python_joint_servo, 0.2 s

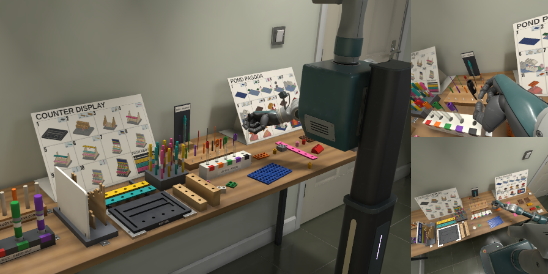R joints 17 57 -40 117 43 -25 74, 506 -88 130, 13 79 -60, 99 -11 7, 1, tips 17 34 106, 19 56 108, 7 44 64, -10 43 57, -22 42 52. Torso joints 710. Base. Camera -709 1152 785, 71 -60 -37, -64 -77 4
arm.servo_j([0.300, 0.998, -0.694, 2.041, 0.747, -0.444, 1.292])
arm.gripper.move(0.001)
arm.move_thumb(0.017, 0.034, 0.106)
arm.move_index(0.019, 0.056, 0.108)
arm.move_middle(0.007, 0.044, 0.064)
arm.move_ring(-0.010, 0.043, 0.057)
arm.move_little(-0.022, 0.042, 0.052)
torso.move(0.710)
base.move(0.000, 0.000, 0.000)

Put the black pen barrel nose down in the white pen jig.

arm.servo_j([0.206, 0.920, -0.608, 2.087, 0.657, -0.494, 1.404])
arm.gripper.move(0.000)
arm.move_thumb(0.018, 0.038, 0.105)
arm.move_index(0.020, 0.052, 0.105)
arm.move_ring(-0.010, 0.042, 0.056)
arm.move_little(-0.021, 0.041, 0.052)
